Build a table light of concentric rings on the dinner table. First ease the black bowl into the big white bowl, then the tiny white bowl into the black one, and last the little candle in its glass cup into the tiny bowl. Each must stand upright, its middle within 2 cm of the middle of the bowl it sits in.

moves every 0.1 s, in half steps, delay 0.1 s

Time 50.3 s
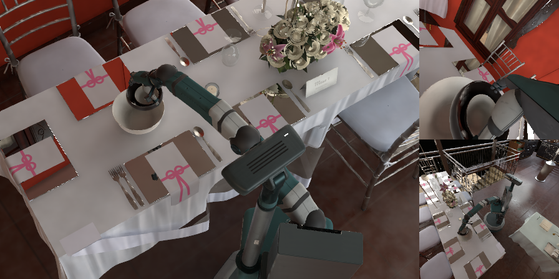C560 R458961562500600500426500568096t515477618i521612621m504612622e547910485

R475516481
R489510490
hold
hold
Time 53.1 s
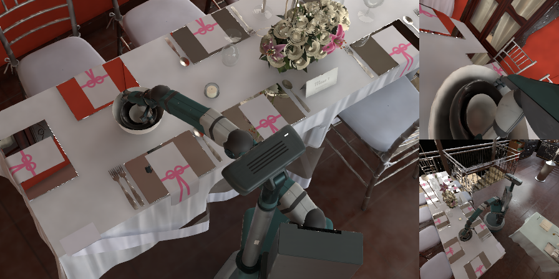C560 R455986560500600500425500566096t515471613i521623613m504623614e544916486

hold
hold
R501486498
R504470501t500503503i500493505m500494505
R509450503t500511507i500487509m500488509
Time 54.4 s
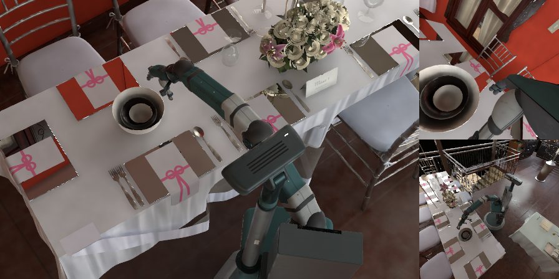C560 R481955572499600500435499576096t515487622i521603625m504605625e560896485

R602484548498516499500t500499500i500504498m500502499
R602496548498518499500
R602508548500518500500
R600524548501516498500
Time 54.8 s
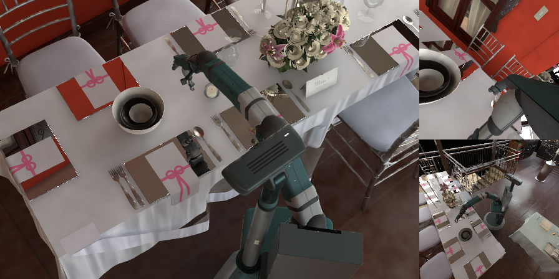C560 R503954582499600500446500584096t515487622i521602625m504607624e569891486

R597538545501516498500m500501500
R585558541500514500500
R575572535500512500500
R556582527500510500500
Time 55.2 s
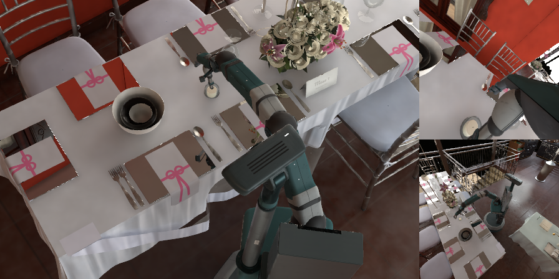C560 R521966590500600500456500590096t515486622i521603625m504608624e575891489

R537582516500506500500
R520564509
R509544503
R504522501
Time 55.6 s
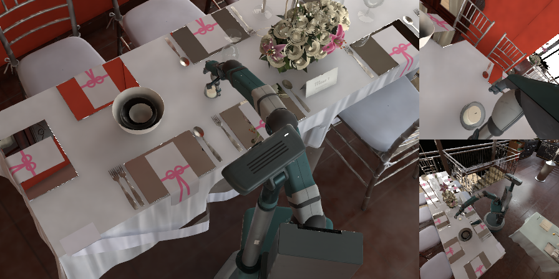C560 R526980592500600500458500591096t515487622i521603625m504608624e576895493

R502508501500500500500
hold
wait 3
Ri499504499m500493501
Rt501500501i498504499m500467495
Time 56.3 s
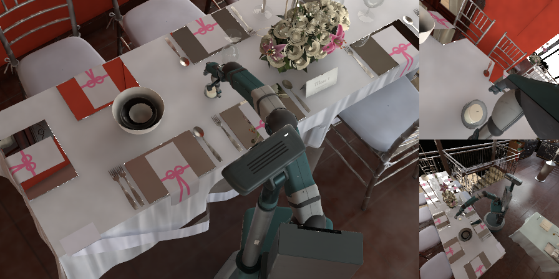C560 R526981592500600500458500591096t515487622i521604625m504606625e576895493

Rt501501501i496502499m501444475
Rt500501501i495500500m502449456
Ri498500500m500472461
Ri498501499m500491476
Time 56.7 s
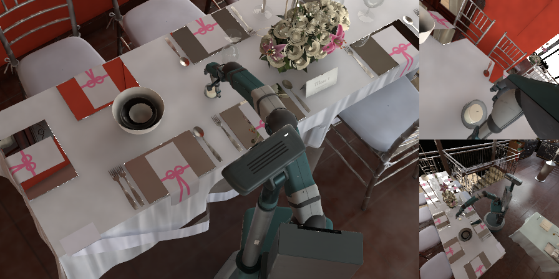C560 R526981592500600500458500591073t515487623i516605624m505546585e576895493

Ri499500500m501498493
Ri499500500m501499495
hold
hold
